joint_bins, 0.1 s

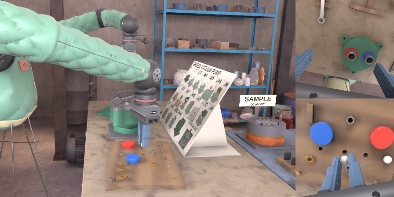R joints -45 108 35 123 94 -73 23, 607 -448 56, 0 0 -100, -35 94 0, 14. L joints 114 46 -102 126 -74 84 81, 591 128 205, 0 0 -100, 6 -100 0, 110. Torso joints 547. Camera 508 -1324 389, 12 97 -22, 99 -11 3

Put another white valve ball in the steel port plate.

132 131 132 130 134 124 132 22 128 128 128 128 128 128 128 255 128
